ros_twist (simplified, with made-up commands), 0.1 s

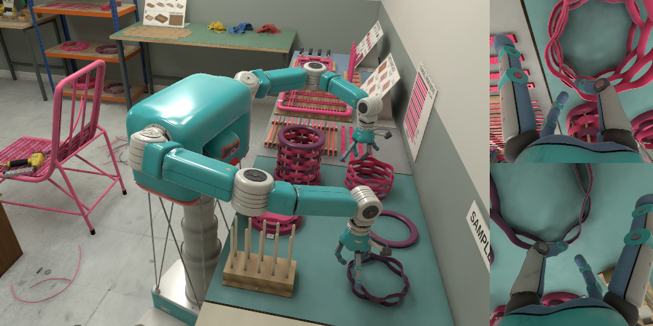R 605 -118 71, 0 1 -100, -90 -43 0, 19, tips 0 -16 123, 96 0 108, 0 16 123, -96 0 108. L 496 408 107, 1 0 -100, 83 -56 1, 18, tips 0 16 123, 92 0 112, 0 -16 123, -92 0 113. Base. Camera 680 -919 880, -39 74 -54, 88 47 2

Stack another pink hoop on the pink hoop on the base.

right_twist: {linear: {x: 0.000, y: 0.000, z: 0.000}, angular: {x: 0.00, y: 0.00, z: 0.00}}
right_gripper: {position: 0.018}
right_thumb: {thumb_x: 0.000, thumb_y: 0.000, thumb_z: 0.000}
right_index: {index_x: 0.000, index_y: 0.000, index_z: 0.000}
right_middle: {middle_x: 0.000, middle_y: 0.000, middle_z: 0.000}
right_ring: {ring_x: 0.000, ring_y: 0.000, ring_z: 0.000}
left_twist: {linear: {x: 0.003, y: -0.004, z: -0.034}, angular: {x: 0.00, y: 0.00, z: 0.00}}
left_gripper: {position: 0.010}
left_thumb: {thumb_x: 0.000, thumb_y: -0.010, thumb_z: 0.000}
left_index: {index_x: 0.000, index_y: 0.000, index_z: 0.000}
left_middle: {middle_x: 0.000, middle_y: 0.010, middle_z: 0.000}
left_ring: {ring_x: 0.000, ring_y: 0.000, ring_z: 0.000}
cmd_vel: {linear: {x: 0.000, y: 0.000}, angular: {z: 0.00}}
